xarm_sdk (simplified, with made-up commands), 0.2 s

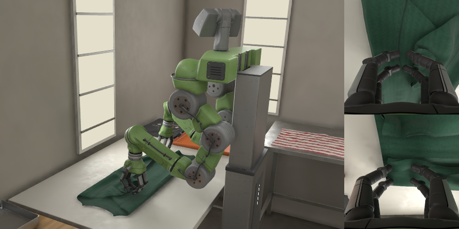R 417 -295 28, 16 0 -99, 0 100 0, 39, tips 18 -28 147, 18 28 146, -18 28 147, -18 -28 146. L 316 190 30, 3 0 -100, 100 0 3, 10, tips 19 16 143, 18 -10 142, -18 -10 142, -18 10 141. Base. Camera -401 1383 779, 40 -87 -28, -90 -43 3
right.set_servo_cartesian([417.5, -294.5, 27.5, 179.9, 9.0, 179.8])
right.set_gripper_position(266)
right.move_thumb(18.4, -27.5, 146.7)
right.move_index(18.4, 28.0, 146.5)
right.move_middle(-18.4, 27.7, 146.6)
right.move_ring(-18.4, -27.7, 146.3)
left.set_servo_cartesian([316.4, 189.6, 30.2, 178.1, -0.1, 89.9])
left.set_gripper_position(69)
left.move_thumb(18.5, 15.8, 143.0)
left.move_index(18.4, -10.4, 141.6)
left.move_middle(-18.4, -10.3, 141.7)
left.move_ring(-18.4, 10.1, 141.5)
base.move(0.0, 0.0, 0.0)

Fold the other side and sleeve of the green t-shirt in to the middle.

right.set_servo_cartesian([398.6, -295.5, 26.8, 179.7, 4.0, 179.7])
right.set_gripper_position(264)
right.move_thumb(18.4, -27.7, 146.3)
right.move_middle(-18.4, 28.0, 146.4)
right.move_ring(-18.4, -28.3, 146.0)
left.set_servo_cartesian([297.2, 189.4, 29.4, 180.9, 0.2, 89.9])
left.set_gripper_position(268)
left.move_thumb(18.5, 28.1, 146.9)
left.move_index(18.4, -27.6, 146.7)
left.move_middle(-18.4, -27.5, 146.8)
left.move_ring(-18.4, 27.4, 146.5)
